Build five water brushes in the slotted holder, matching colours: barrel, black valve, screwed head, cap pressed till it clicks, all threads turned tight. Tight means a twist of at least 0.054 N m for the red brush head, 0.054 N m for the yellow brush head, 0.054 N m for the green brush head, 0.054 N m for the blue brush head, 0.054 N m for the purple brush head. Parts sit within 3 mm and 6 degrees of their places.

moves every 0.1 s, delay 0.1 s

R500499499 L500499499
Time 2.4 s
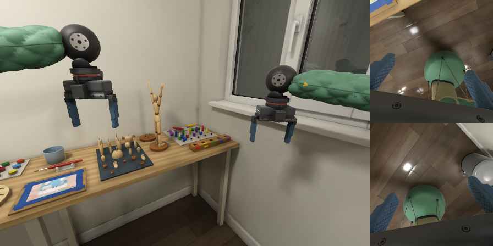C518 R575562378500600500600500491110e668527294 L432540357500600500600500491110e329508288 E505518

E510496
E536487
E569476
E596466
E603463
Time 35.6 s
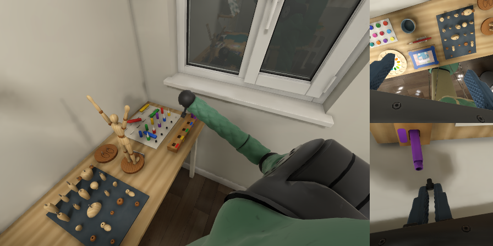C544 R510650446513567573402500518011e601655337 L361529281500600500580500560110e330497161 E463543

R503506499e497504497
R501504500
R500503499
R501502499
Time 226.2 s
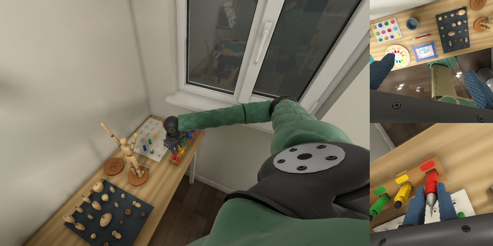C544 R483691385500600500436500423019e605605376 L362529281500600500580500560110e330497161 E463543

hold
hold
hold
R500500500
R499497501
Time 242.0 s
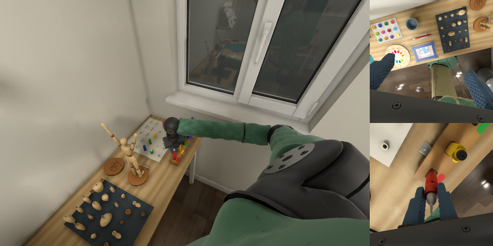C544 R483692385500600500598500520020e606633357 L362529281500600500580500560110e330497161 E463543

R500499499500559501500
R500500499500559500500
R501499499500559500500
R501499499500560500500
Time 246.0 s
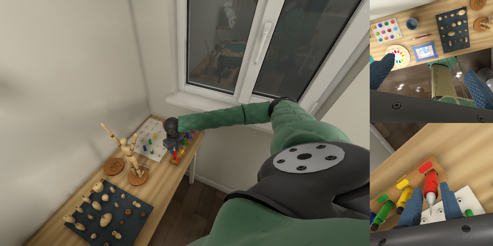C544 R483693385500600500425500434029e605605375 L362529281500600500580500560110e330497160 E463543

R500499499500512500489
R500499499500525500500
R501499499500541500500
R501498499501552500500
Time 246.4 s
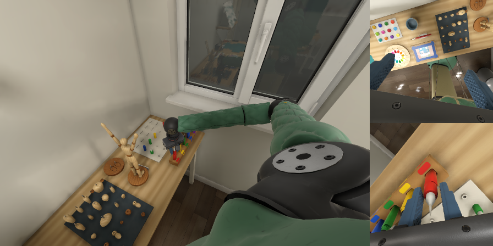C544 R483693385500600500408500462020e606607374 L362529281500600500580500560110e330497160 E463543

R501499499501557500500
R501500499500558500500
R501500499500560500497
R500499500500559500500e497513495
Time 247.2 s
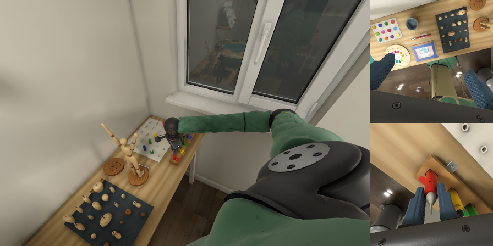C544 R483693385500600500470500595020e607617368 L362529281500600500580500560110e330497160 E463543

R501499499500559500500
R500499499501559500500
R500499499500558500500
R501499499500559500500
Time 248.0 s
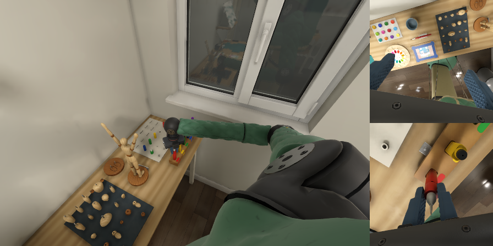C544 R483693385500600500598500521020e607632358 L362529281500600500580500560110e330497161 E463543

R501500499500560500500
R501499499501559500500
R500499499501558500500
R500499499501559500500
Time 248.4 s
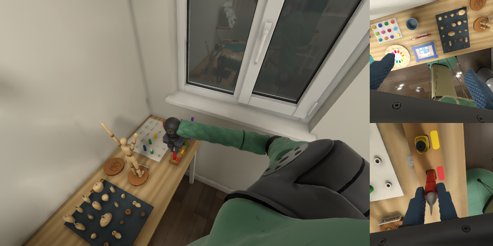C544 R483693385500600500581500441020e604643349 L362529281500600500580500560110e330497161 E463543

R500499499500558500500e485530476
R500499499500558500500
R501499499500548500500
R501499499501532500509
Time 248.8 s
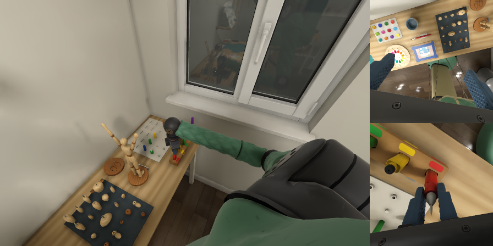C544 R483693385500600500516500401020e599655338 L361529281500600500580500560110e330497161 E463543

R501499499501507500500
R501498499500483500500
R501498500500461500500e508477526
R501499500500448500500
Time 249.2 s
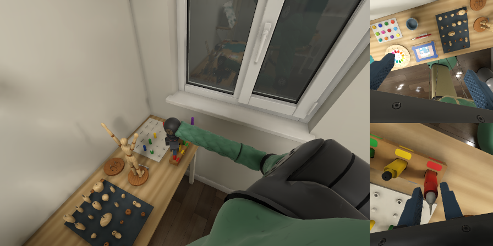C544 R483693385500600500530500405029e601653341 L361529281500600500580500560110e330497161 E463543

R501499501500442500500
R501498500499441500500
R501498500499441500500
R501498499499441500500
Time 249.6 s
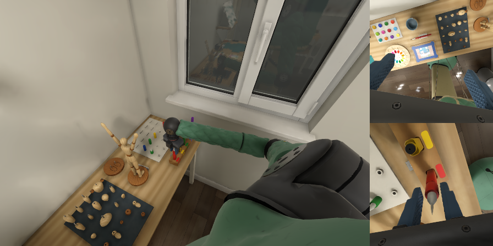C544 R483693385501600500591500458029e605640351 L361529281500600500580500560110e330497161 E463543

R501499499500440501500e502473523
R501498499500441501500
R501498500500441500500
R500499499499442500500
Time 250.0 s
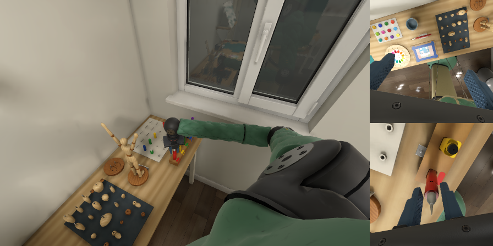C544 R483693385500600501592500540029e607629360 L362529281500600500580500560110e330497161 E463543

R500499499499441500500
R501499499500440500500
R501498499500441500500
R501498499500442500500
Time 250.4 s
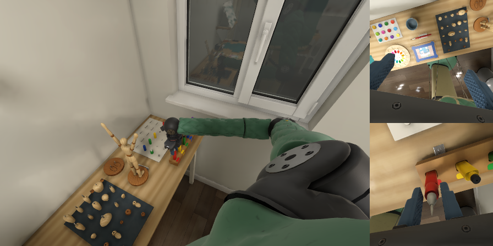C544 R483693385500600500533500594029e607622365 L362529281500600500580500560110e330497161 E463543

R501498500500440500500
R501499499500440500500
R500499499500442500500
R500498500500441500500
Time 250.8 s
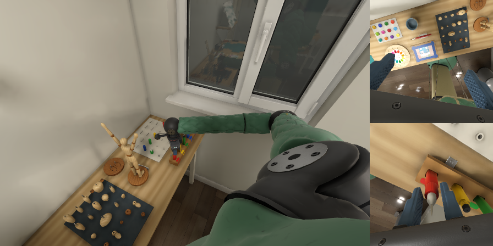C544 R483693385500600500452500587029e607616369 L362529281500600500580500560110e330497161 E463543

R501498500500441500500
R501499499500440500500
R500499499500441500500
R500498499500442500500e493488510
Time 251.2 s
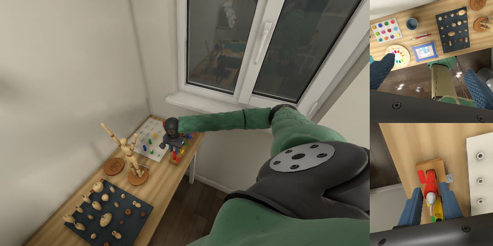C544 R483693385500600500403500523029e606611372 L362529281500600500580500560110e330497160 E463543

R501498499500441500500
R501498499500444500500
R501499499500452500500
R501499499500465500500
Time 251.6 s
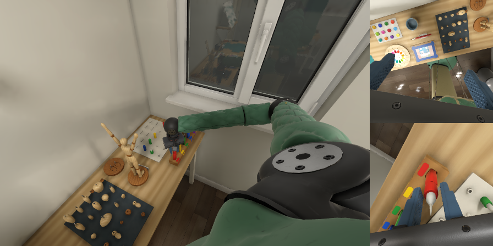C544 R483693385500600500414500448029e605606375 L362529281500600500580500560110e330497160 E463543

R500499499500481500500
R500499499500493500500
hold
hold
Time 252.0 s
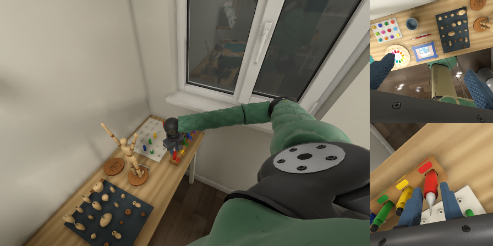C544 R483693385500600500425500434029e605605376 L362529281500600500580500560110e330497160 E463543

R501498499500512500489
R501498499500525500500
R500499499500540500500
R500500499500552500500
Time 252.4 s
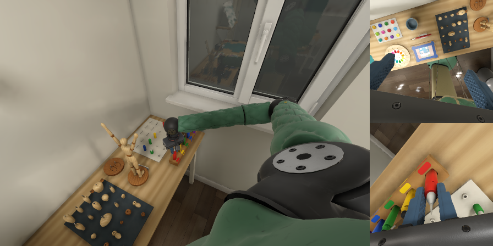C544 R483693385500600500408500461020e605607375 L362529281500600500580500560110e330497160 E463543

R501500499500559500500
R501500499500559501497
R501500499500558501500
R500500499500558500500e496513495
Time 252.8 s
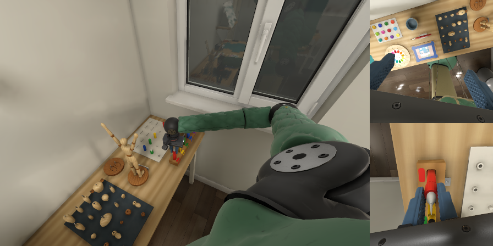C544 R483693385500600500409500542020e607612371 L362529281500600500580500560110e330497160 E463543

R500500499500559500500
R500500499500560500500
R500500499500559500500
R501500499500558500500
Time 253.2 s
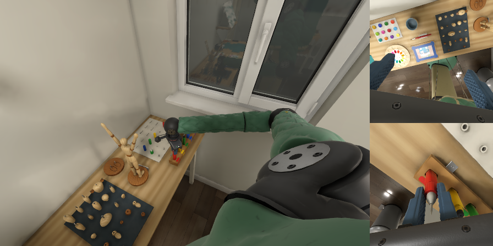C544 R483693385500600500469500595020e607617368 L362529281500600500580500560110e330497161 E463543

R501500499500559500500
R501500499500560500500
R500500499500560500500
R500500499500560500500
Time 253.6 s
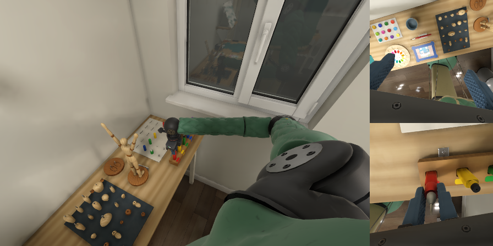C544 R483693385500600500550500587020e607624364 L362529281500600500580500560110e330497161 E463543

R500500499500560500500
R500500499500560500500e495521487
R501500499500559500500
R500499499500559501500
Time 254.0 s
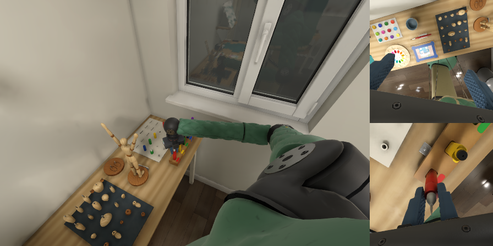C544 R483693385500600500598500520020e606632358 L361529281500600500580500560110e330497161 E463543

R500499499501558500500
R500499499501558500500
R500499499500560500500
R500499499500559501500
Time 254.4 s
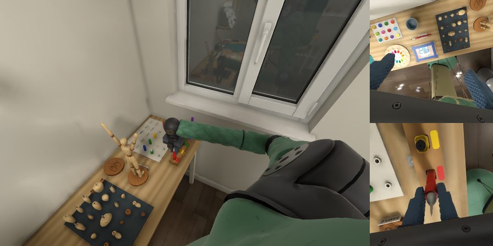C544 R483693385500600500581500441020e604643349 L361529281500600500580500560110e330497161 E463543

R500499499501559500500e486530476
R501499500501557500500
R501499500500547500500
R501500499500535500500
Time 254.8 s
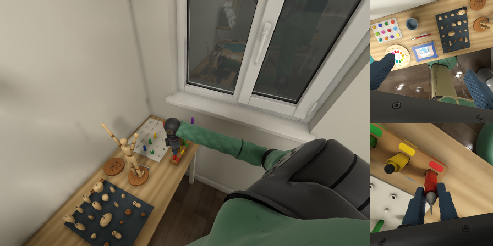C544 R483693385499600500516500401020e600654339 L361529281500600500580500560110e330497161 E463543

R501500499501519499500
R501500499500508500500
hold
R501499500500500500500
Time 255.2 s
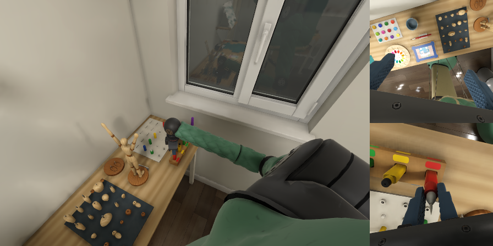C544 R483693385500600500499500400020e598657336 L361529281500600500580500560110e330497161 E463543

hold
hold
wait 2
R501499499500500500512
hold
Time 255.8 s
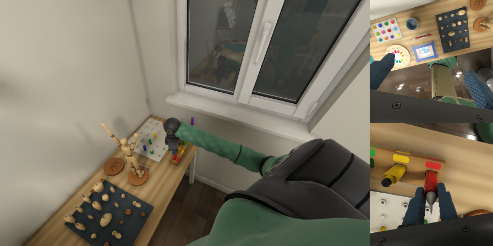C544 R483693385500600500500500400020e598657336 L361529281500600500580500560110e330497161 E463543

hold
hold
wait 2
R501496500
R501491500
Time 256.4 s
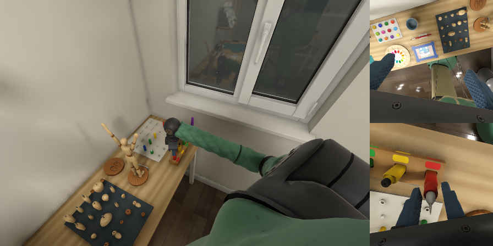C544 R483693385500600500499500400032e598657336 L361529281500600500580500560110e330497161 E463543

R501481499e497496509
R502469499
R501460499500496500500
R498460498500489500500
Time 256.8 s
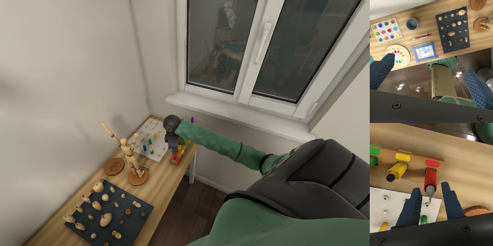C544 R483684385500600500500500400032e598655339 L361529281500600500580500560110e330497161 E463543

R490473500500477500500
R479494506500463500500
R471508511500453500500
R468514513500449500500e476483532
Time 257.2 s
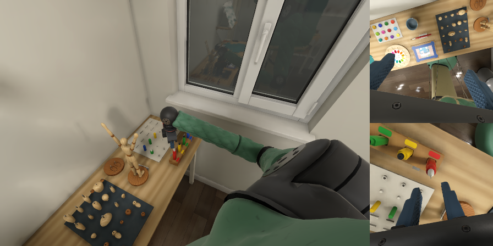C544 R477677386500600501538500408032e593649350 L361529281500600500580500560110e330497161 E463543

R467516513500450500500e473484530
R466518513500450500500
R464521514499450501500
R462525515499450501500
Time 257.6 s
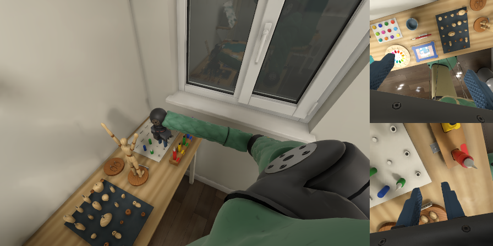C544 R463684391501600500590500456032e583643360 L362529281500600500580500560110e330497160 E463543

R463527516500453501500
R465526515501457500500
R473520512501466500500
R482513507500477501500
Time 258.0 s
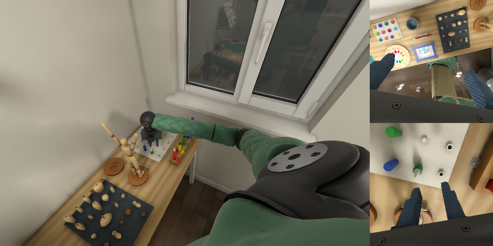C544 R448695398501600500598499518032e569641366 L362529281500600500580500560110e330497160 E463543

R492507504500487501500
hold
R501499500
hold
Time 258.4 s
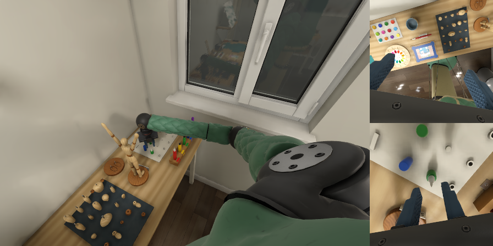C544 R445698399500600500594500534032e568641367 L362529281500600500580500560110e331497160 E463543

hold
R501506500
R501514500
R501526500e492506497
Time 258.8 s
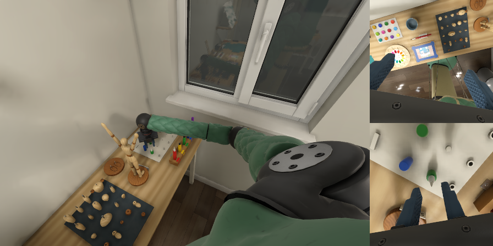C544 R444700400500600500594500534032e567642366 L362529281500600500580500560110e330497160 E463543

R501533501
R501531500
R502521499
R502510500
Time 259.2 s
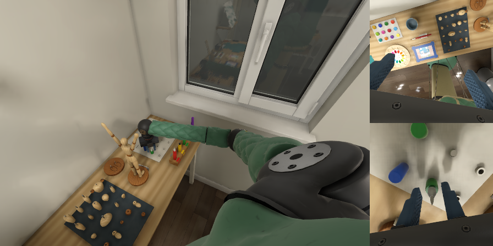C544 R444712400500600500594500534032e566644364 L362529281500600500580500560110e331497160 E463543

R502504500
hold
hold
R501499500500500500468
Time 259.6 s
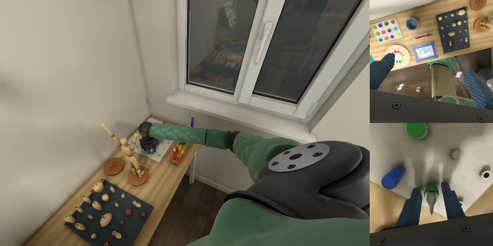C544 R445714400500600500594500534032e566645364 L362529281500600500580500560110e330497160 E463543

hold
hold
hold
hold
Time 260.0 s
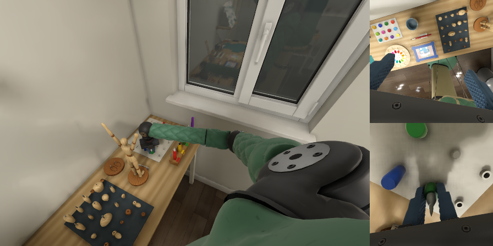C544 R445714400500600500594500534019e565645364 L362529281500600500580500560110e330497160 E463543

hold
hold
hold
R502499500
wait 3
R501492500
R503484501500498500500
R513474504500489500500
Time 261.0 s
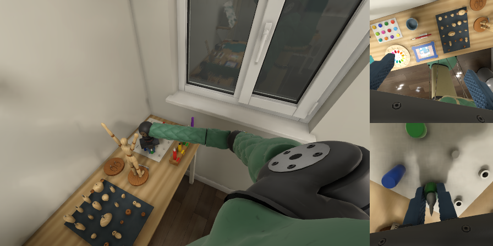C544 R445712400500600500594500535019e566644365 L362529281500600500580500560110e331497160 E463543

R526469506500477500500
R541467510499462500500
R552470513499451500500
R558470516499444500500
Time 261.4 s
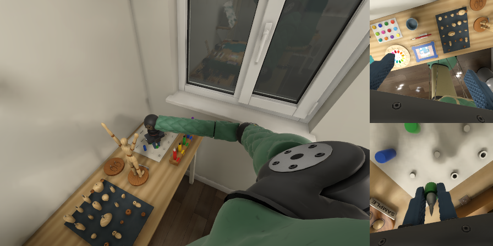C544 R459700404500600501567499574019e581632370 L362529281500600500580500560110e331497160 E463543

R559471515499443500500e548453513
R557470515500444500500
R554472514500447500500
R552473514500449500500
